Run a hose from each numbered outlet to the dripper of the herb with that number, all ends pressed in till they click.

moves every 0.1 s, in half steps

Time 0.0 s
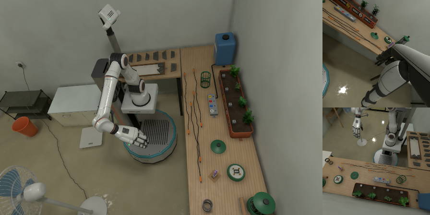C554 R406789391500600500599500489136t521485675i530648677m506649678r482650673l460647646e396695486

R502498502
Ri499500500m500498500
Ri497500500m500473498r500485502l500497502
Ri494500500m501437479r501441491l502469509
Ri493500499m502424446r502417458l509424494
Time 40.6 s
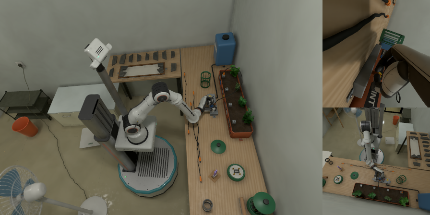C554 R559837483592535515484500599000t521554653i526579657m510564589r485560580l469559572e460717432

R497512495
R496504497
R496498499
R496492499
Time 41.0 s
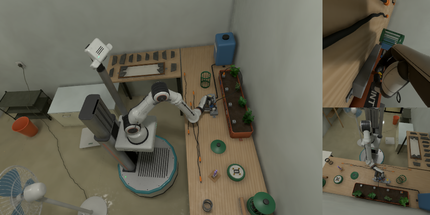C554 R559836483592537514485500599000t522554654i526579657m510564589r485560580l469559572e459717432

hold
R496494499
hold
hold
R498496498
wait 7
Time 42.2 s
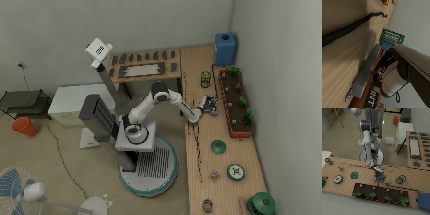C554 R559836483592536514484500599000t522553654i526579657m510564589r485560580l469559572e459716432

R498498498t503517491i503483490
Rt501505498i501495498
Rt499499500i497500500r501500500l499500500
Rt498499500i492501498
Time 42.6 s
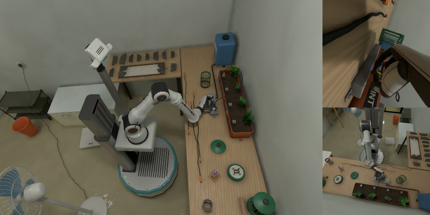C554 R559836483592536515484500599000t522553654i528580658m510564589r486560580l468559572e459716432

Rt500498500i498501499
Rt500497500i499502499
Rt501493500i499507499m500499503r499499502l501500502
Rt501492500i498509499m500499508r499499505l503496504
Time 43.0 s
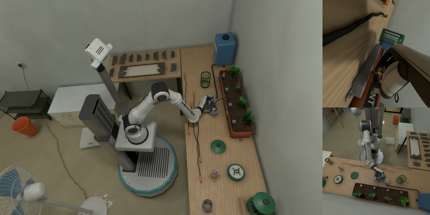C554 R559836483592536514485500599001t522550654i526582657m510564589r486560580l467559572e459716432

Rt501496501i499506500m499499508r500499505l501499504
Rt501499500i500501500m499500509r500498509l501498507
R492496499m499500508l501499506
R472486495m500500503r500499507l501500504
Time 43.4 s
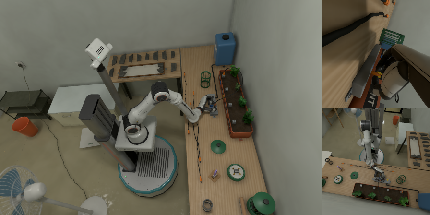C554 R559836483592537514484500599009t524545654i525589656m509562601r486557590l469556581e459716432

R452474494m500500503r500500503l501500502
R441454492500502500500m500500503r500500502l500500503
R438440493502508502500r500500501l500500502
R440436504509524508500m500500502l500500502
